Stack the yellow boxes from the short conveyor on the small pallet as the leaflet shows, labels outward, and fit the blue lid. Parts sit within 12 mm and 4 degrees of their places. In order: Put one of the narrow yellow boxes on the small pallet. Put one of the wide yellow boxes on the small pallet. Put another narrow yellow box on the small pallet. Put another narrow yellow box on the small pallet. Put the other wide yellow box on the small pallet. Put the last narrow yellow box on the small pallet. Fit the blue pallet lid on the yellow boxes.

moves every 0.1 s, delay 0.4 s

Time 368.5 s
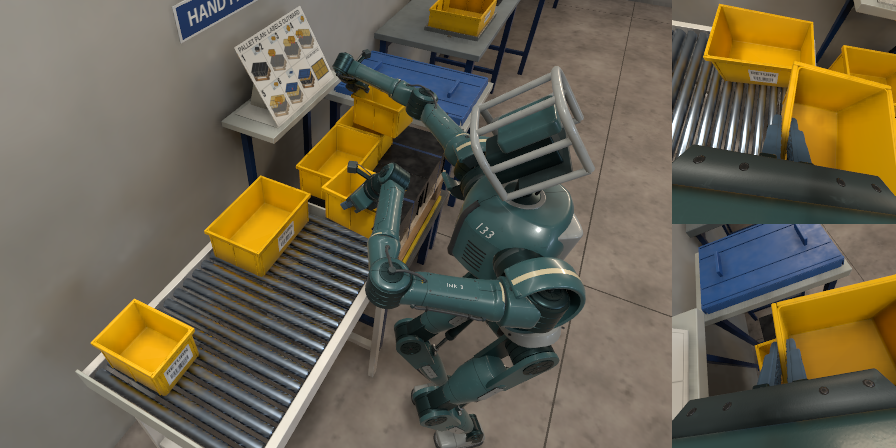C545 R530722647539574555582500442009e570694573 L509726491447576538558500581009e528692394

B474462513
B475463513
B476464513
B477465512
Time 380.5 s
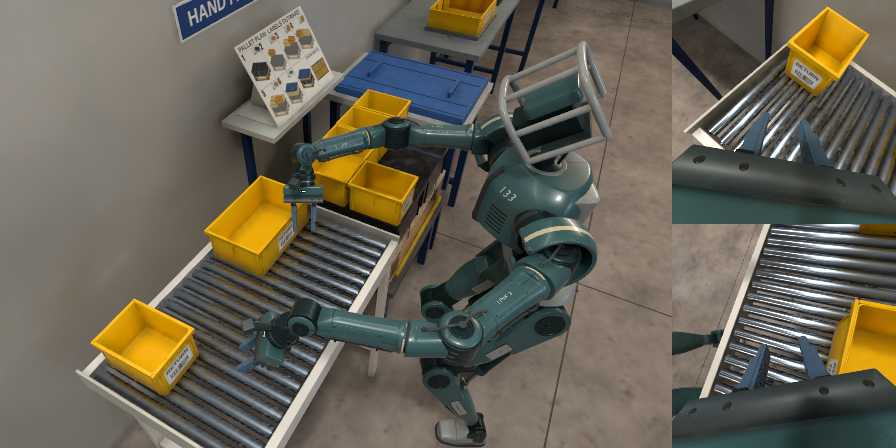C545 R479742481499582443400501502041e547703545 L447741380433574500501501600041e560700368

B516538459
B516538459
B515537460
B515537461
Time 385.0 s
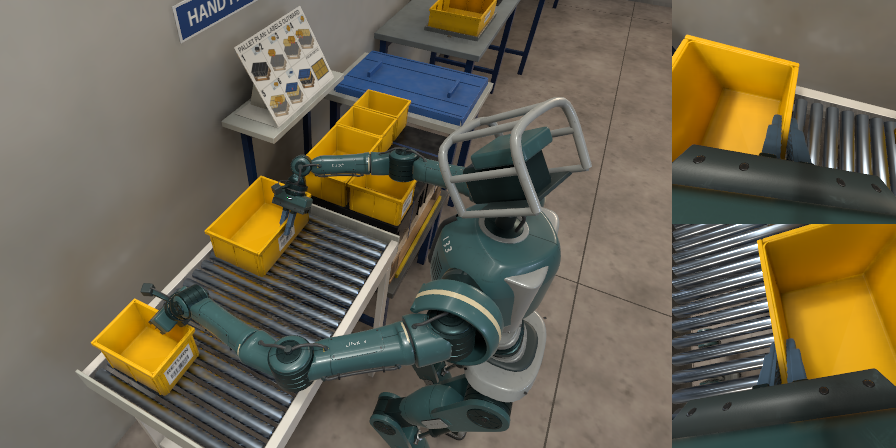C545 R462761496473582450412500547009e552712518 L388760419440575530545500589009e481708359

R499444500 L502448500
R499441501 L506444502500501501500
R501443500 L514447503
R510446498 L530458508500502501500
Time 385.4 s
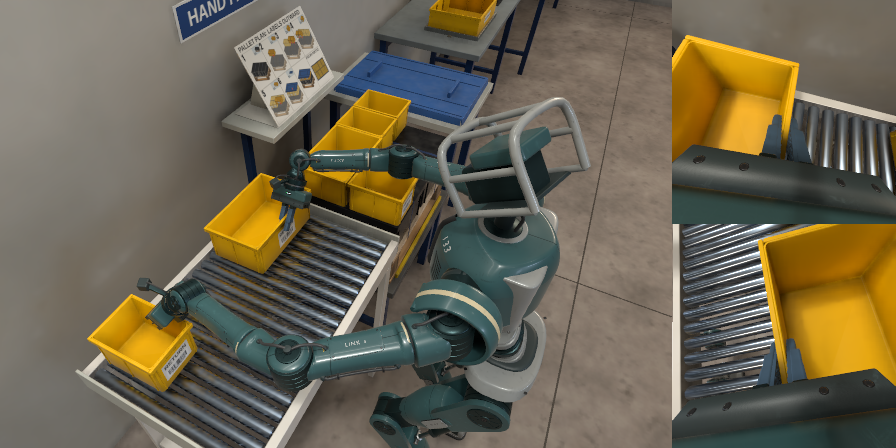C545 R462754496475582449412502547009e551710519 L388753418441575530545500589009e481706358

R521450498501501502500 L546472514499503501500
R535464497500502502500 L553486516499504500500
R546480494500503502500 L554495517500504500500e507493480
R554492493500503501500 L556500517500504500500
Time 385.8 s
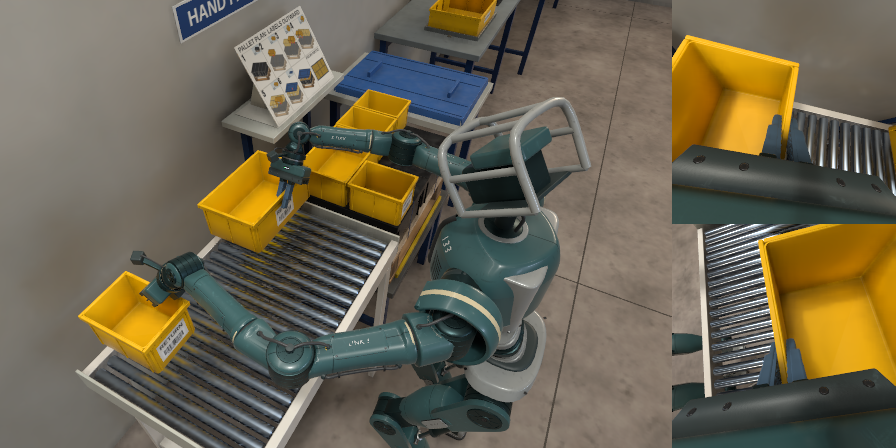C545 R463729495474582449412501547009e551698520 L392730420441574531546500589009e481697355

R560495491500503501500e553501534 L560501518499504500500
R564497491500503501500 L563501519499505500500
R565498491500503501500 L564501519500505500500
R565499491500503501500 L564501519500505500500
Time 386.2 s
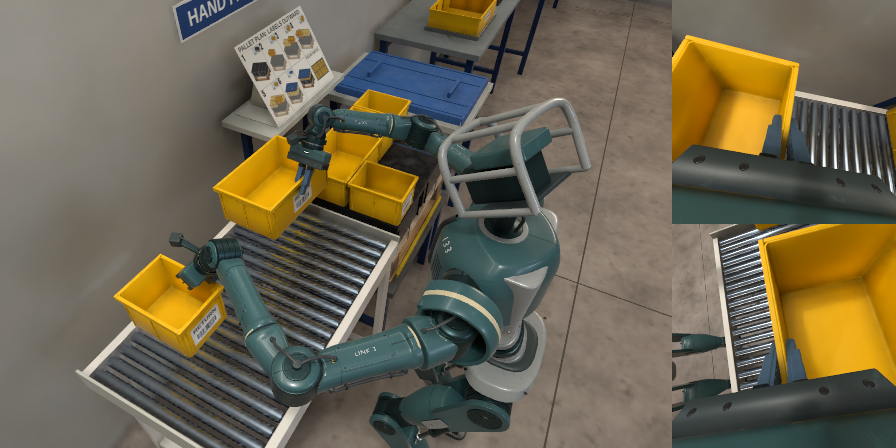C545 R479717493471582451414500551009e564693532 L414724427442574534550500587009e484693345

R564499491501503501500 L563500519500504500500
R565499491501503501500 L563500520499504500500
R564498492500503501500 L563500520499505500500e493494519
R558499493500502501500 L557501517500505500500e494492521
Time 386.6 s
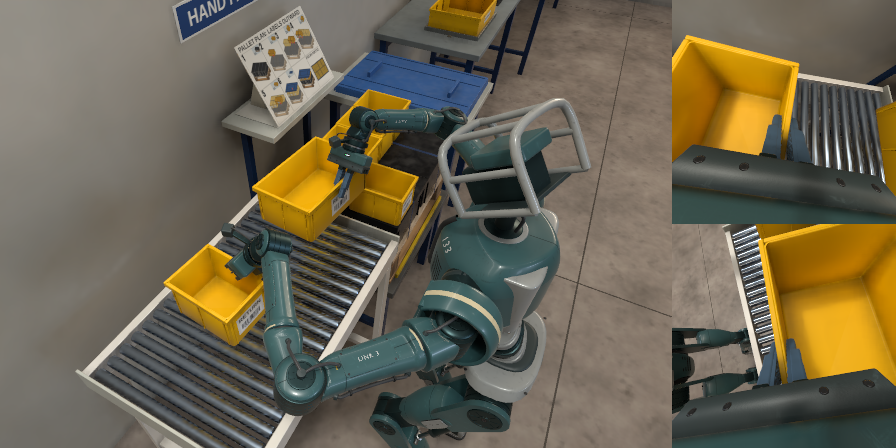C545 R507717489468582452417501556009e587694545 L441725435444574537555500583009e486692340

R547499494501502501500 L547501514
R529499495 L530501509499502499500
R511498498 L513500504
R501498500
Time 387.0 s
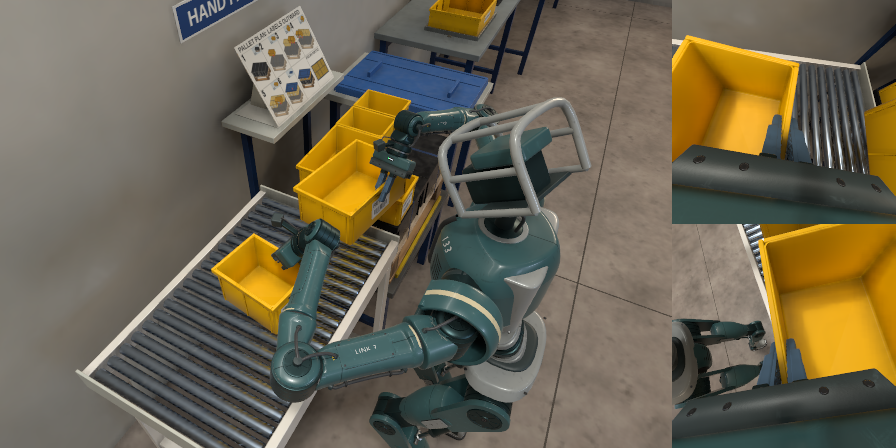C545 R535717486465582454421501561009e612695549 L468724443446574540560500580009e484691346

hold
R500499501501501502500
hold
R500498501502500502500 L501500500499500501500
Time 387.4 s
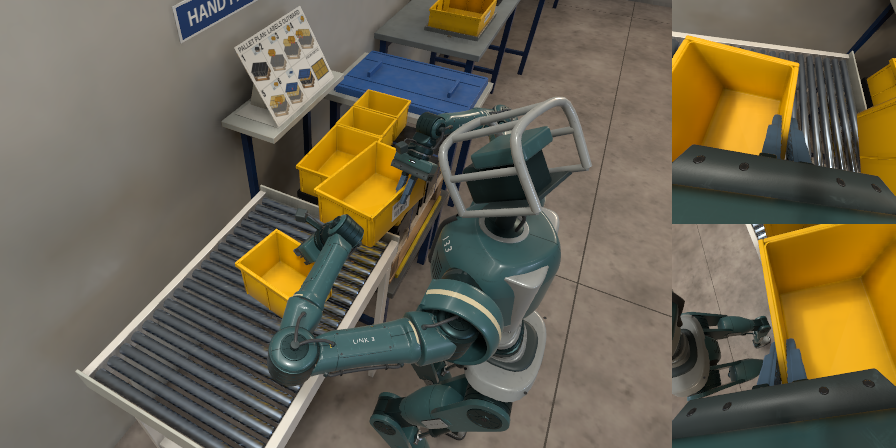C545 R545717484465582455421501562009e625695548 L478725446448575541562500579009e482689352

hold
hold
R500499500501500502500
hold
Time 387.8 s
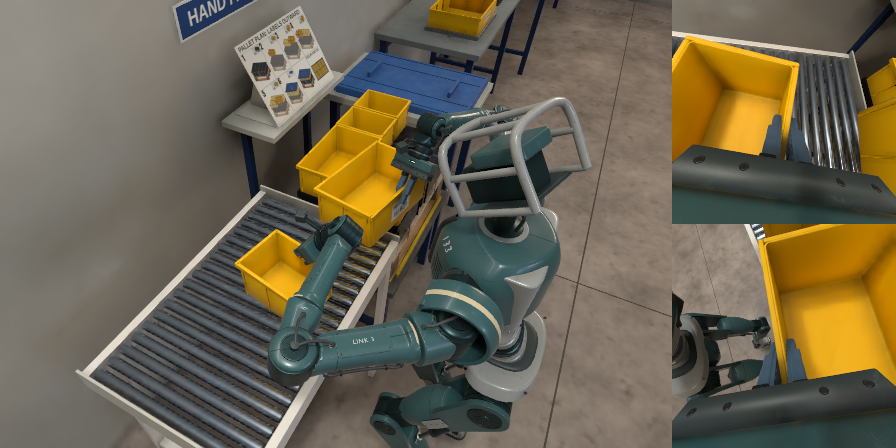C545 R545717484464582455422501562009e625695548 L478725446448575541562500578009e482689352

B500498500
B500496501
B499494501
B499493501
B499491501
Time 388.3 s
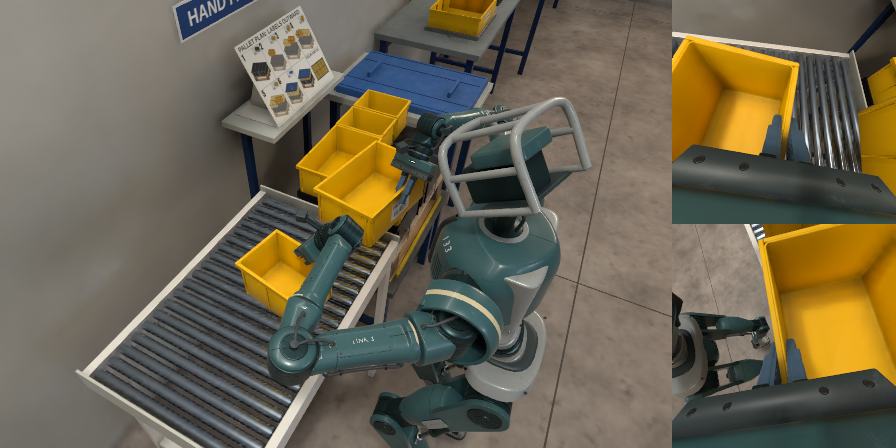C545 R545717484464582455422500562009e625695548 L478725446448575541562500578009e482689352

B499489501
L501499500 B499488501
B499486502
B499484502
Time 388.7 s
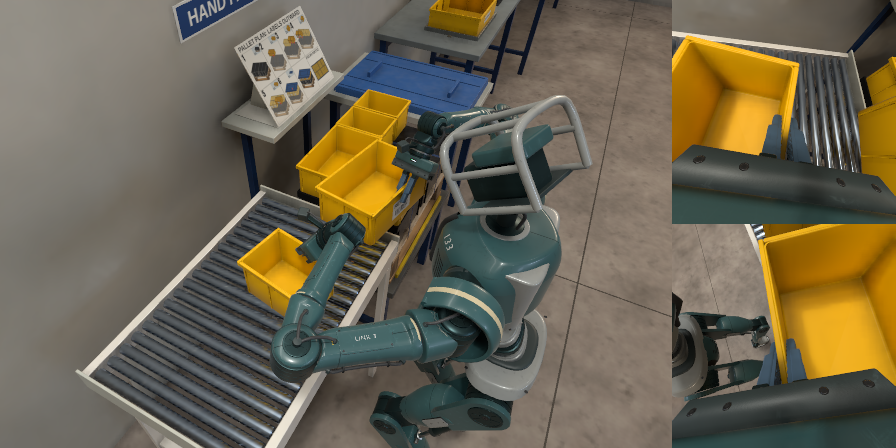C545 R546717486464582455422500562009e626695550 L480725447448575541562500579009e484689354

B499482502
B499481503
B498480503
B498478503
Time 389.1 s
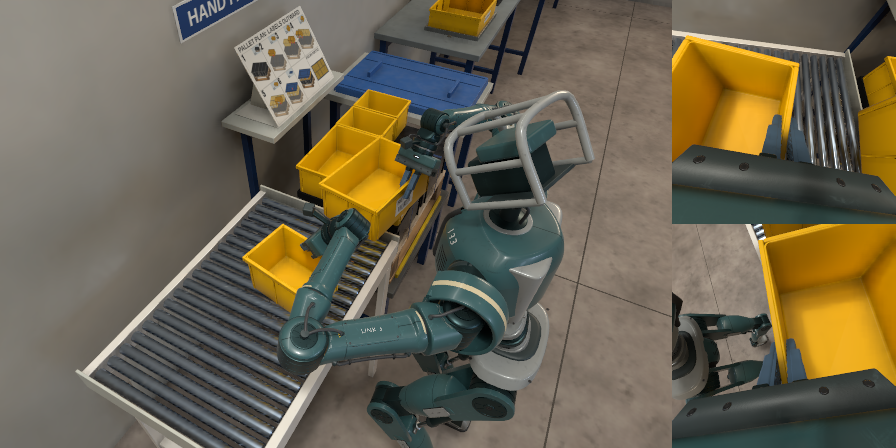C545 R549717490464582455421500562009e628695554 L482725451447575541562500579009e487689358

B498477503
B498475503
B498474503
B498472504
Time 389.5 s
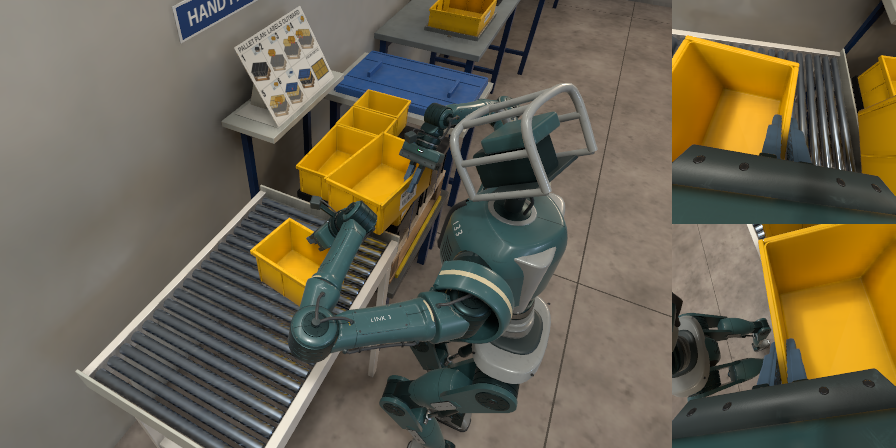C545 R553717497465582455421500561009e632695562 L486725458447575540561500579009e492689364

B498471504
B498470504
B498469504
B497467504
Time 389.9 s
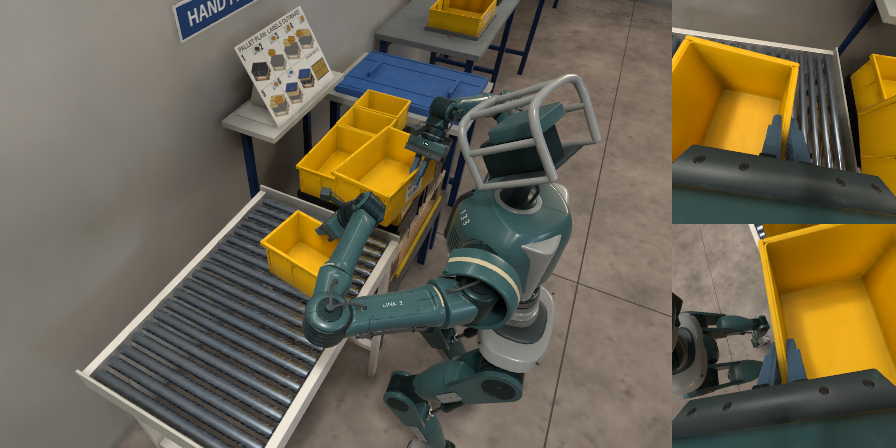C545 R558717505465582454420500560009e636695571 L492725466447575540560500580009e498689372

B497466504
B497465504
B498465505
B498464505
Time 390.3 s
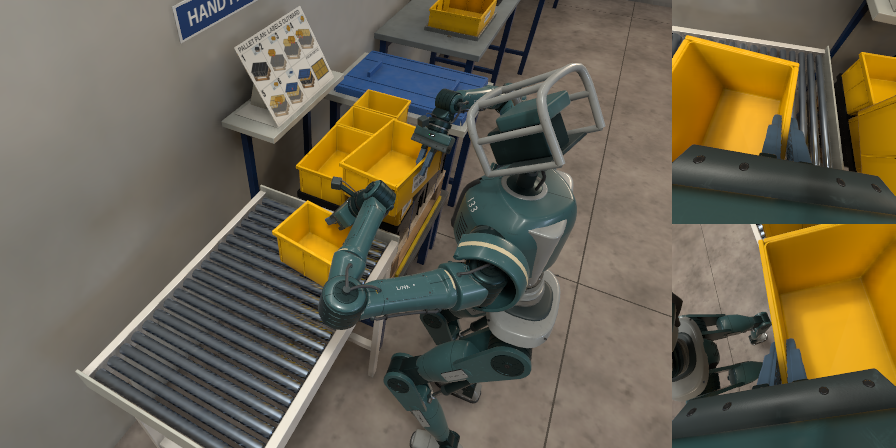C545 R564717516466582454419500559009e641695583 L498725475446575539559500581009e506689382

B497463505
B497462505
B497462505
B497461505
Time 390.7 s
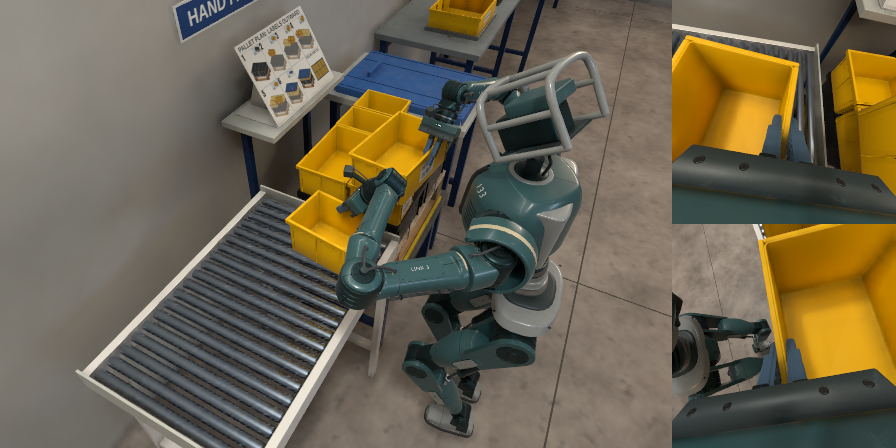C545 R571717528466582454419500558009e647695596 L506725487446575539558500581009e514689394

B497460505
B497460505
B497460505
B497459505
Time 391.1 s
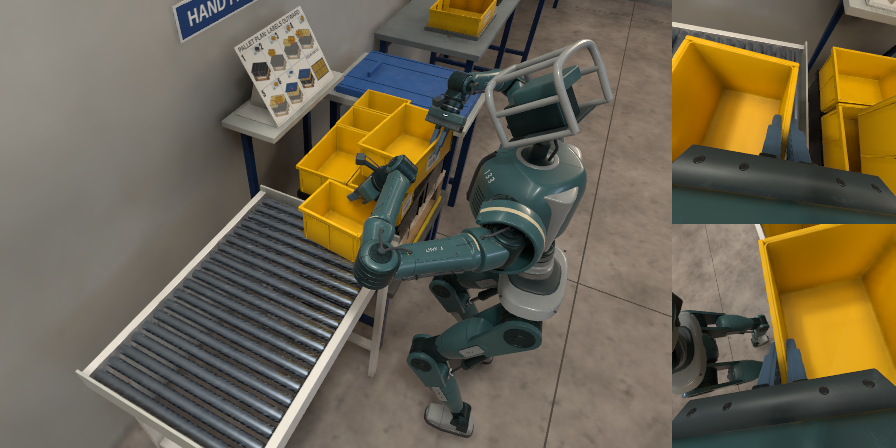C545 R578717542467582453418500557009e654695611 L514725499445575538557500582009e524689406

B497459505
B497459505
B497460505
B497460505
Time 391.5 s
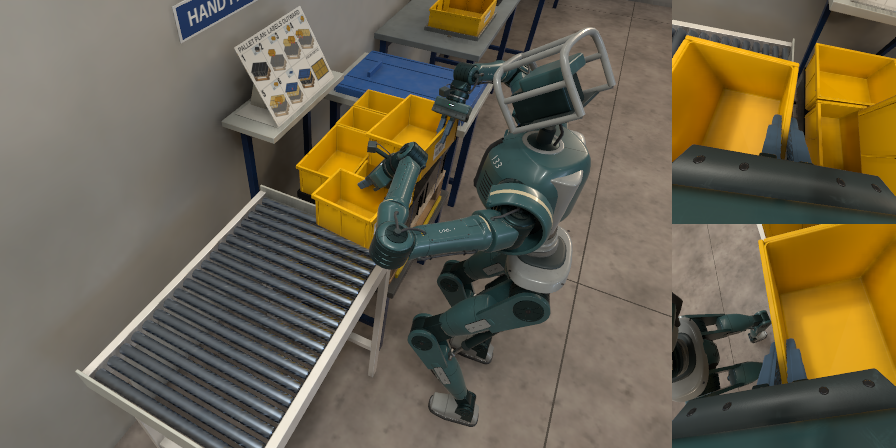C545 R585717556468582453417500556009e660695626 L522725513445575537556500583009e533689420

B497459505
B497459505
B497460506
R500498500 B497461506
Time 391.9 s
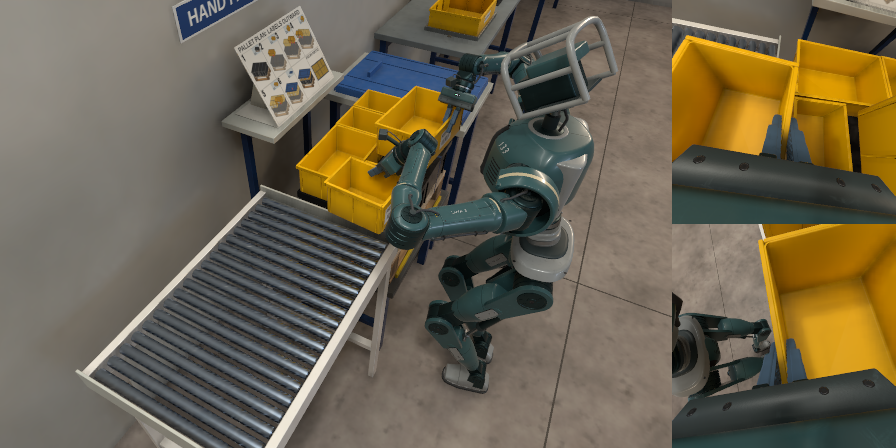C545 R593717571468582452416500554009e666695643 L530725527444575536554500584009e543689434

B497461505
B497461504
B497461505
B497462505
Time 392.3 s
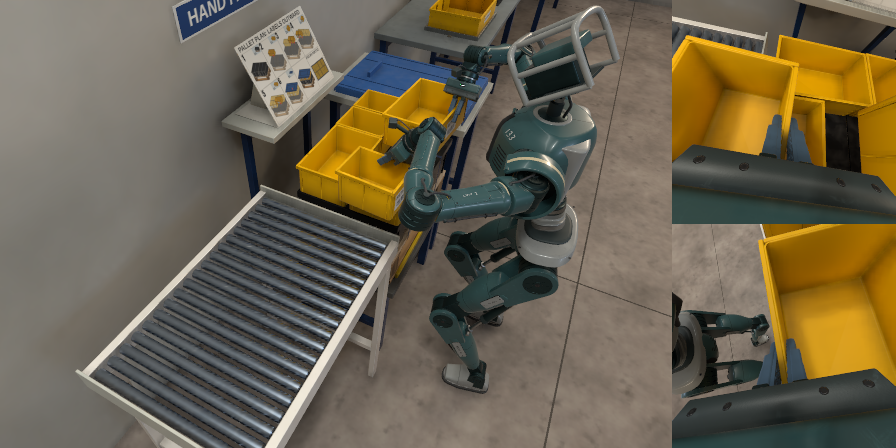C545 R600717587469582452415500553009e672695659 L538725541443575535553500585009e552689448

B497463505
B497465505
B497466504
B497466504
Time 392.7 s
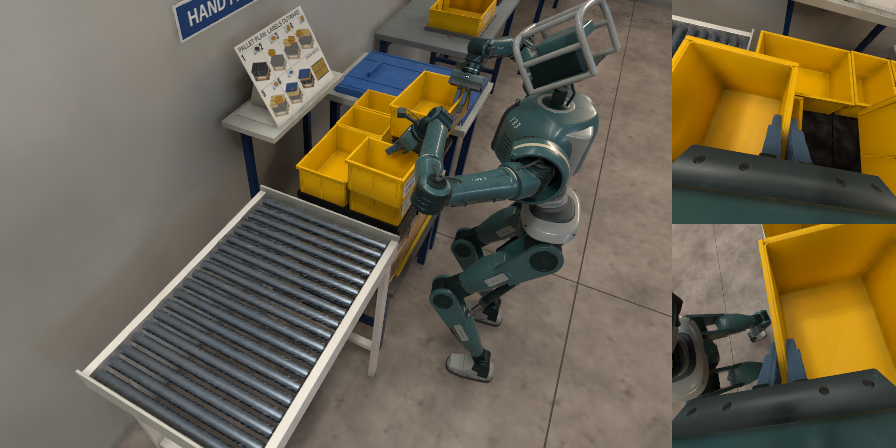C545 R607717601470582451414500552009e678695674 L545725555443575534552500586009e561689462

B498466504
B498468504
B498469504
B497470504
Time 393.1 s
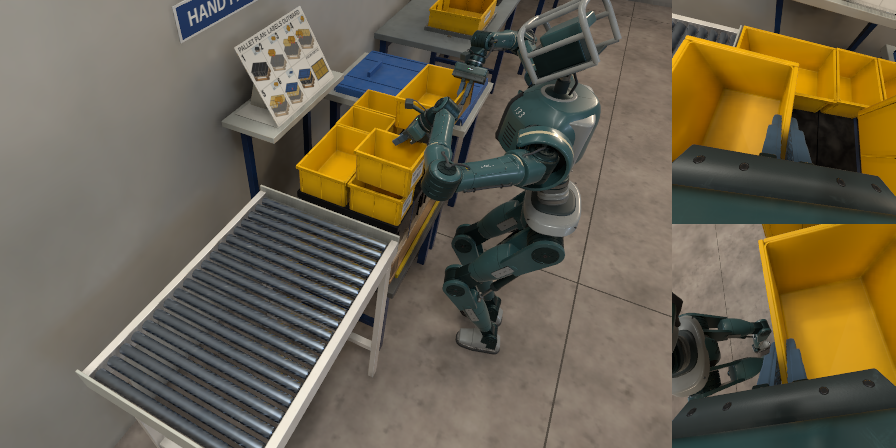C545 R612717614471582451414500551009e683695689 L552725567442575533550500586009e569689475

B497471504
B498473504
B498475503
B498476503
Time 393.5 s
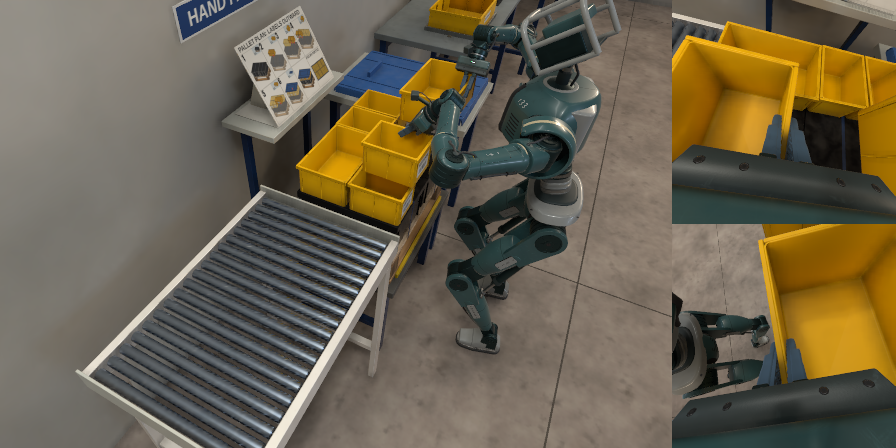C545 R617717627471582450413500549009e687695702 L557725579442575533549500587009e576689487

B498477503
B499478503
B499480502
B499482502
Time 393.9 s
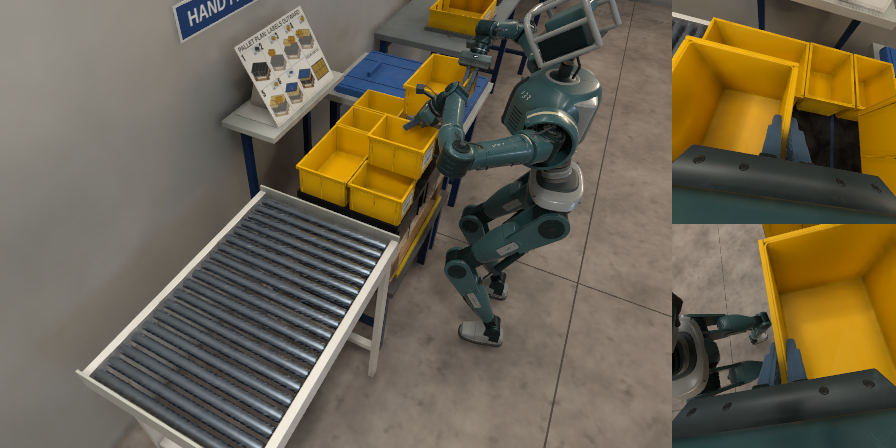C545 R622717637472582450413500548009e690695713 L562725588442575532548500588009e582689497

B498484502
B499485502
B499486502
B499488502
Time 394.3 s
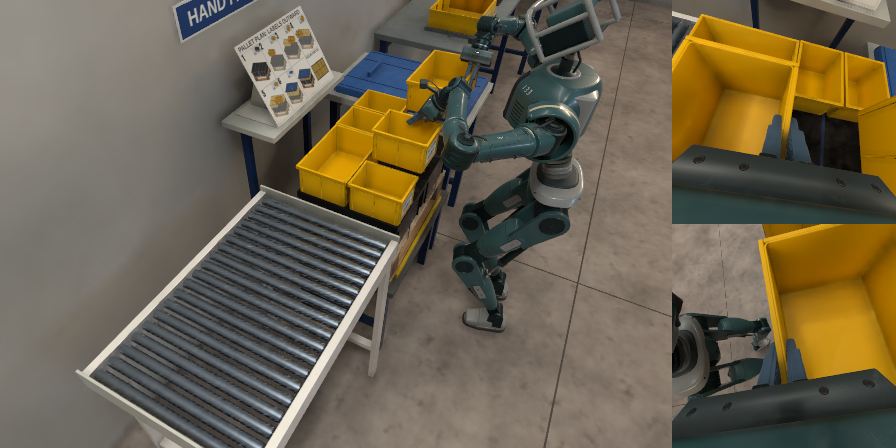C545 R625717645472582450412500548009e693695722 L566725596441575531548500588009e586689505

B499490501
B499492501
B500494501
B500496501
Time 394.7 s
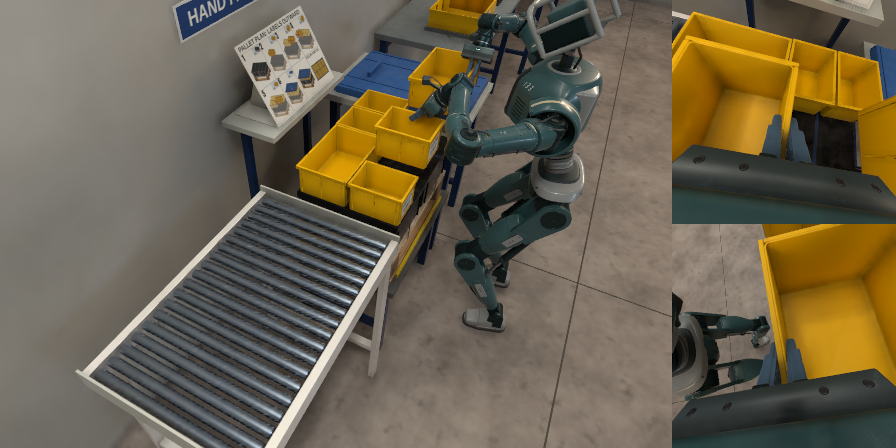C545 R627717651473582450412500547009e695695728 L569725602441575531547500588009e589689510

B500497500
hold
hold
hold
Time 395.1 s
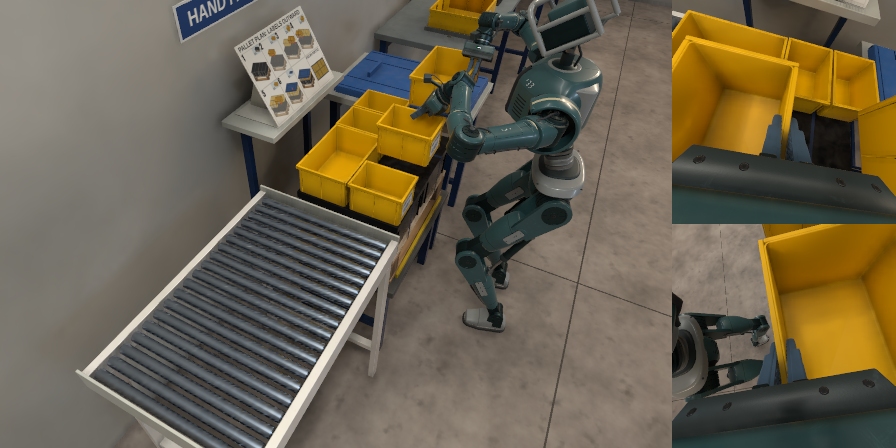C545 R629717654473582449412500547009e696695731 L570725605441575531547500588009e591689513

L495515493
L490532489500500501500
L492542491
L497544496
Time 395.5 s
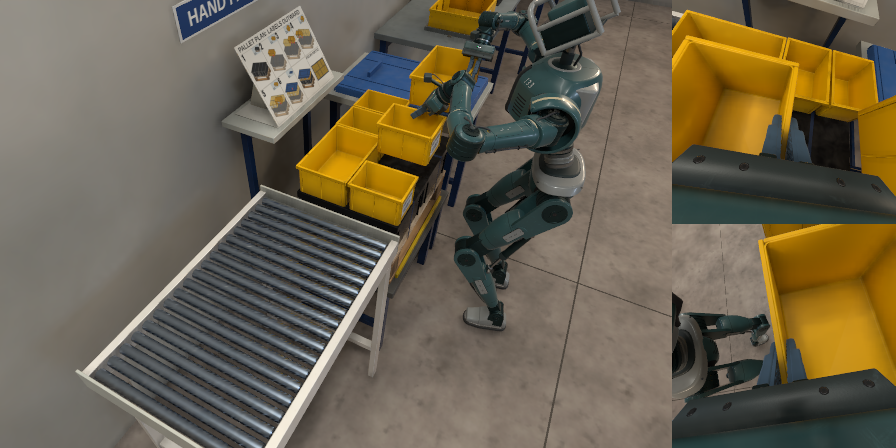C545 R629717655473582449412500547009e696695732 L570725605441575531547500588009e591689514

L500545499e500521500
Re501500500 L500544499e500520501
L498534499e500515501
L496523498e500509501
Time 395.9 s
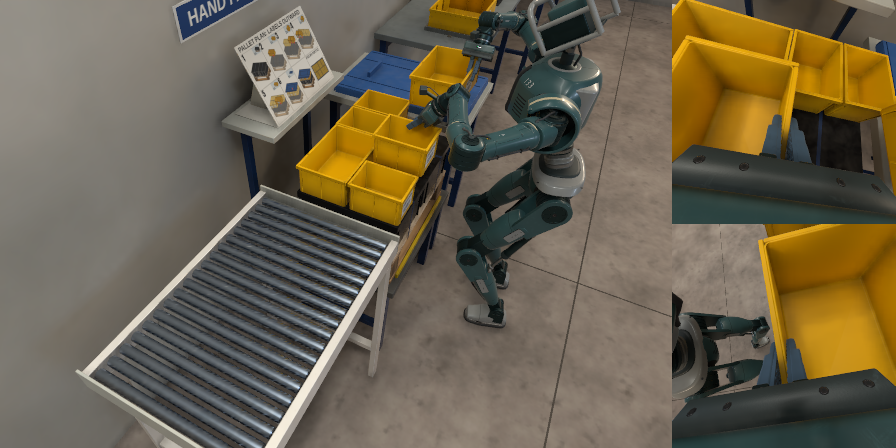C545 R629717655473582450412500547009e696695732 L567737602441574532547500588009e593696510

L494510498
L494505497
L495503498
L498505499
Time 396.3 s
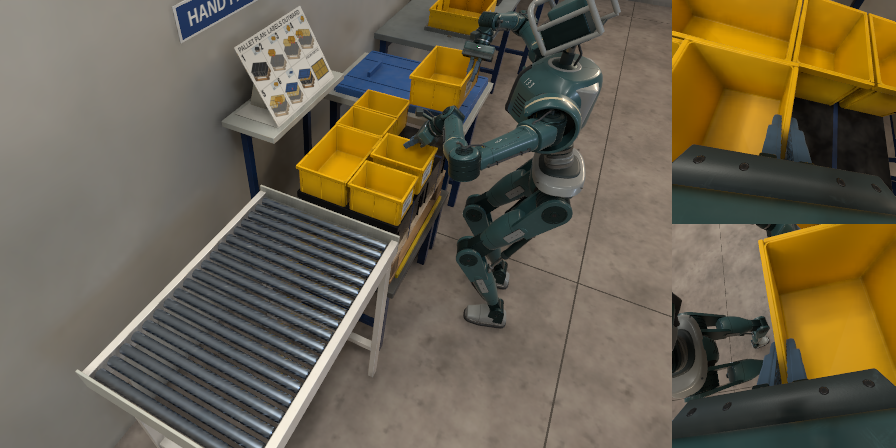C545 R629717655473582450412500547009e696695732 L567756602441574532547500588009e593705510

hold
hold
hold
L501502500501500500532
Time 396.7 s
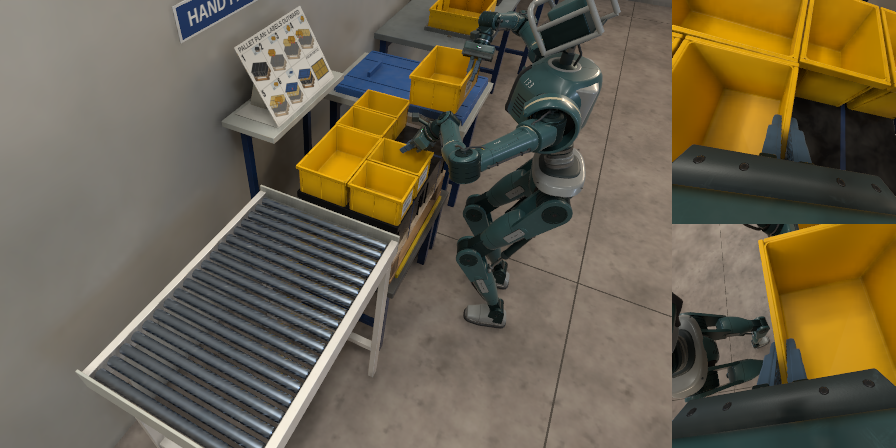C545 R629717655473582449412500547009e696695732 L564759601441574531547500588009e593706510

hold
hold
hold
hold
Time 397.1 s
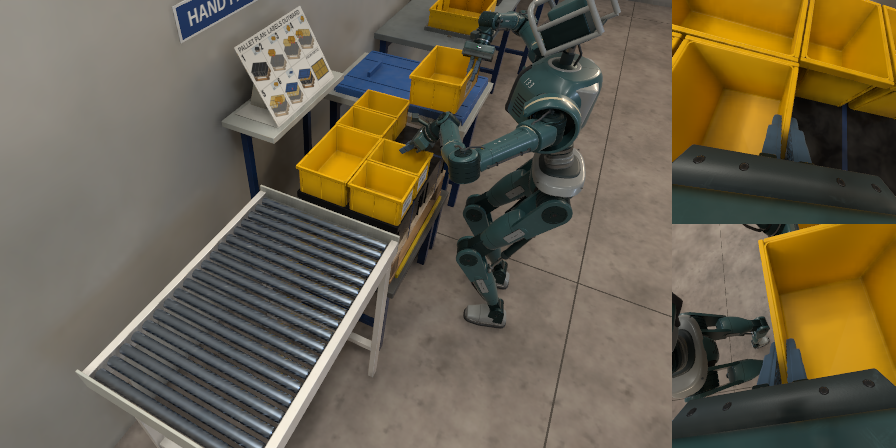C545 R629717655473582449412500547009e696695732 L564760601440574531547501588009e593706510

hold
R495499490 L500492499
R484499471 L500479499
R476499457 L495468495500502499500
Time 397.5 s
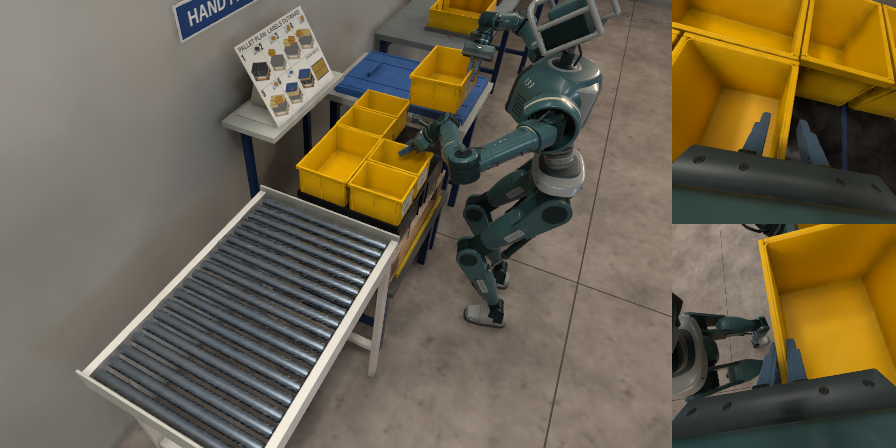C545 R629717655473582449412500547009e696695732 L564760601440574531547500588041e593707510

R474499454 L488462486499506499500
R475499454e440492479 L479467475499512500500
R475499454501499502500e443489474 L468483464499518499500
R477507459e454492475 L457495472500521499500
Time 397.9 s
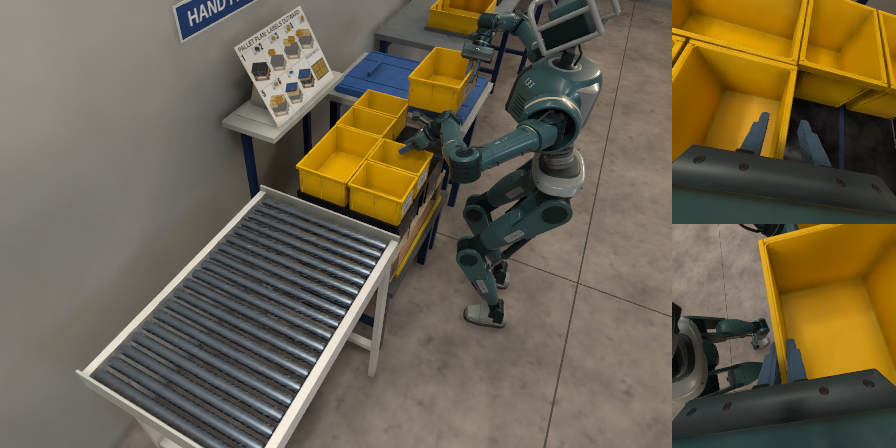C545 R626717649473582450412500547009e688694732 L564756601440574531547500588041e593705509

R482519469e467502479 L449498495500521500500
R489532482500500501500e481513488 L449498521499519501500
R495541493e493521497 L453497539499515501500
R499546499e500524500 L457498547499513500500
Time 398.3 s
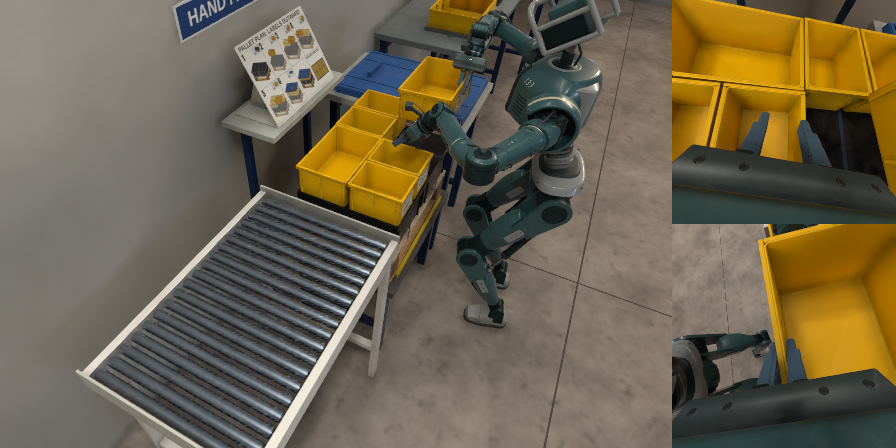C545 R615718629473582450412500547009e660691723 L555744591448576540561501579041e602698496

R500548502e504523503 L458499550499512500500
R500548502e503524500 L462500546499511500500
R500547501e502524498 L469499538499509500500
R500541501e502520498 L480500525499506501500
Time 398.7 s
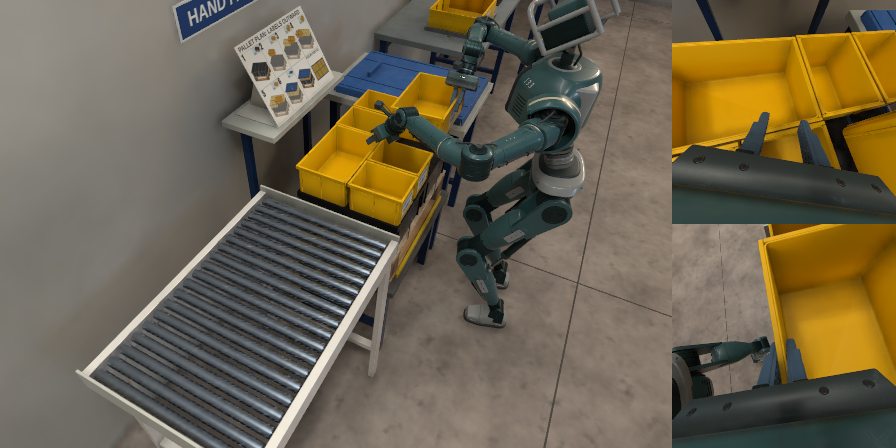C545 R609731619473582449411500546009e651696717 L533743596461576552580500560041e596697504

R498529500 L493501512
R495516499
R493507498 L501500500500500500500
R494504499
